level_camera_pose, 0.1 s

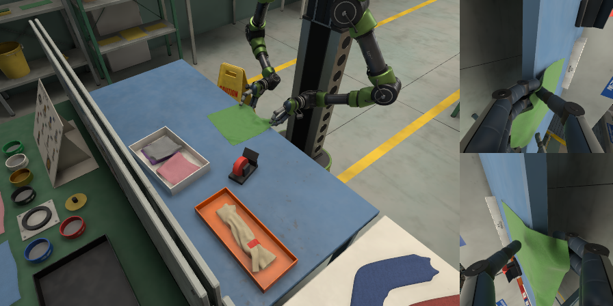R 47 949 1259, -60 49 -63, 40 87 30, 50, tips 0 -33 145, 12 34 146, -12 34 147. L 181 928 1104, -78 50 -37, -40 -86 -31, 0, tips 0 5 146, 12 -3 147, -12 -4 147. Base. Camera 944, -2 72 69, 100 3 0
R512737565440549437540587530050t500500500i500500500m500500500 L545732526422550463460414469000t500500500i500500500m500500500 B500500500

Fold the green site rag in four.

R513736566440549437540587530039t500505500i500495500m500495500 Lt500481490i500514492m500515492
